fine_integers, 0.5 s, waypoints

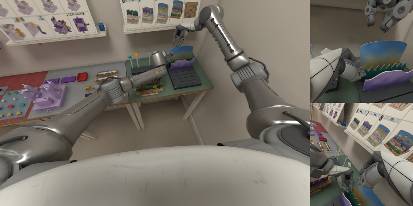R 785 -221 230, 2 30 -95, 76 62 21, 4, tips 16 36 134, 17 65 135, 7 47 80, -11 43 71. L 797 -199 78, 18 -59 -78, -98 -17 -10, 0, tips 18 -47 134, 18 -58 135, 7 -47 74, -11 -44 65. Base. Camera 124 -10 620, 50 -5 -86, -11 -99 0
78534,-22070,22969,-12546,-27299,-4277,359,1619,3614,13398,1682,6498,13506,711,4688,7964,-1063,4331,7123,79746,-19929,7806,20196,-17559,7886,0,1799,-4698,13368,1773,-5795,13513,672,-4733,7402,-1060,-4375,6545,0,0,0

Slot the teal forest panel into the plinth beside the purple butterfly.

78579,-22078,22901,-12545,-27295,-4277,427,1657,3636,13354,1648,6485,13501,707,4683,7968,-1070,4383,7063,79945,-19950,9406,20096,-17628,7917,0,2300,-8705,10865,2686,-1784,10822,678,-4748,6821,-1063,-4561,6041,-15,42,-2
